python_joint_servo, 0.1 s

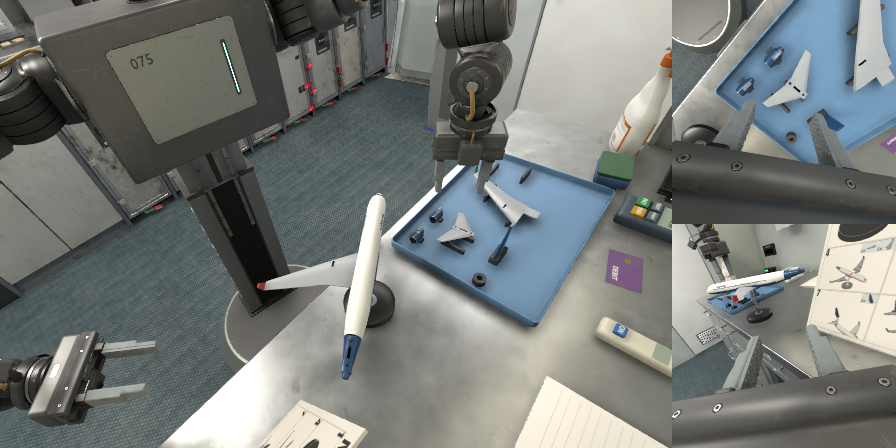R joints 75 75 -124 115 26 25 -118, 462 -276 113, 47 88 -11, 88 -47 0, 50. L joints 116 41 -121 108 -71 14 110, 505 314 139, 0 -1 -100, 70 71 -1, 62. Torso joints 804. Base. Camera 807 -120 574, -61 33 -72, 57 81 -11
right.servo_j([1.308, 1.311, -2.162, 2.002, 0.457, 0.438, -2.052])
right.gripper.move(0.050)
left.servo_j([2.020, 0.708, -2.110, 1.891, -1.239, 0.251, 1.925])
left.gripper.move(0.062)
torso.move(0.804)
base.move(0.000, 0.000, 0.000)

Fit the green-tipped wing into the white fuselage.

right.servo_j([1.308, 1.311, -2.162, 2.003, 0.457, 0.437, -2.052])
left.servo_j([1.978, 0.823, -2.144, 1.817, -1.250, 0.199, 1.974])
